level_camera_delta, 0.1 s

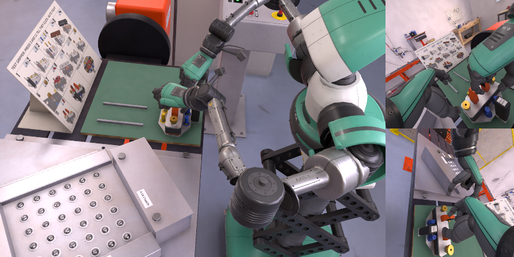R 58 788 906, -11 99 5, -64 -3 -77, 18, tips 15 24 124, 15 70 125, 7 44 74, -10 40 66, -22 39 59. L -10 776 832, -11 93 36, 87 27 -41, 67, tips 15 -6 125, 24 -88 126, 6 -88 125, -10 -40 66, -21 -39 59. Base. Camera 951, 5 73 68, 100 -7 0

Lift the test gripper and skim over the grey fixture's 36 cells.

R509503505501472503501t500500500i500500500m500500500r500500499l500500500 L505535521507475500501t500500500i500500500m500500500r500500500l500500499 B500500500
